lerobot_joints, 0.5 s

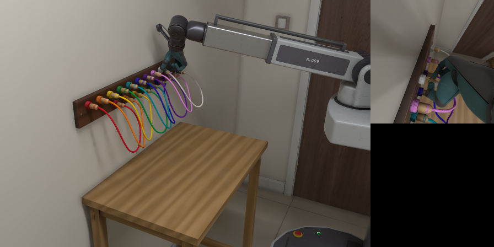R joints -19 101 219 -27 -93 130, 785 161 314, 48 21 -85, -20 -92 -34, 0, tips 17 35 106, 20 58 104, 7 33 70, -8 29 64, -17 32 56. Torso joints 703. Base. Camera 92 1529 784, 37 -83 -42, -91 -41 1
{"j1.pos": -19.1, "j2.pos": 101.0, "j3.pos": 219.4, "j4.pos": -27.0, "j5.pos": -92.8, "j6.pos": 130.4, "grip.pos": 0, "thumb_x.pos": 17.2, "thumb_y.pos": 34.9, "thumb_z.pos": 105.7, "index_x.pos": 19.6, "index_y.pos": 57.6, "index_z.pos": 103.7, "middle_x.pos": 6.9, "middle_y.pos": 32.7, "middle_z.pos": 70.2, "ring_x.pos": -7.8, "ring_y.pos": 29.0, "ring_z.pos": 63.9, "little_x.pos": -16.8, "little_y.pos": 31.5, "little_z.pos": 56.3, "t1.pos": 703.1, "forward.pos": 0.0, "left.pos": 0.0, "turn_left.pos": 0.0}

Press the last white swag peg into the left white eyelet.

{"j1.pos": -19.5, "j2.pos": 101.2, "j3.pos": 208.7, "j4.pos": -27.0, "j5.pos": -93.1, "j6.pos": 130.5, "grip.pos": 0, "thumb_x.pos": 19.5, "thumb_y.pos": 52.3, "thumb_z.pos": 93.7, "index_x.pos": 21.9, "index_y.pos": 43.7, "index_z.pos": 93.8, "middle_x.pos": 6.9, "middle_y.pos": 32.0, "middle_z.pos": 70.8, "ring_x.pos": -8.1, "ring_y.pos": 29.3, "ring_z.pos": 62.3, "little_x.pos": -16.3, "little_y.pos": 31.5, "little_z.pos": 57.2, "t1.pos": 703.1, "forward.pos": 0.1, "left.pos": 0.0, "turn_left.pos": 0.0}
